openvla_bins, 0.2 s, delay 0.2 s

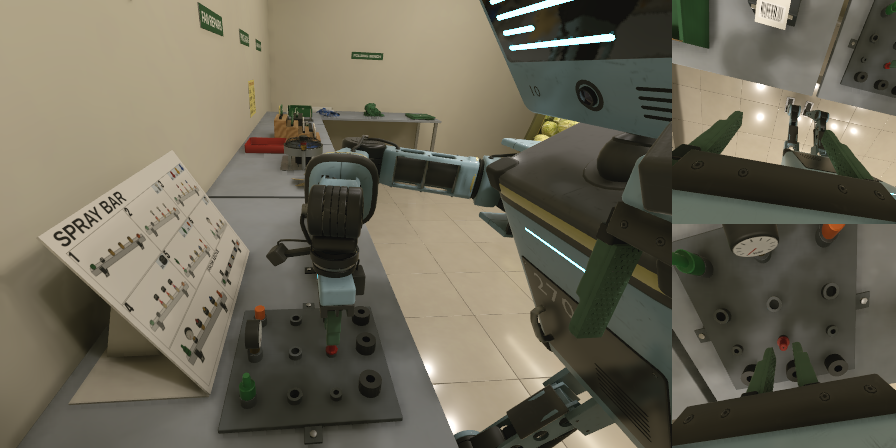R -6 171 539, -3 90 43, -11 -43 90, 25. L 187 94 183, -3 91 42, -10 -42 90, 110. Base. Camera 1303, 4 -91 -42

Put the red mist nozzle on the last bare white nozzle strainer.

128 130 129 128 128 128 57 128 128 128 128 128 128 255 128 128 128
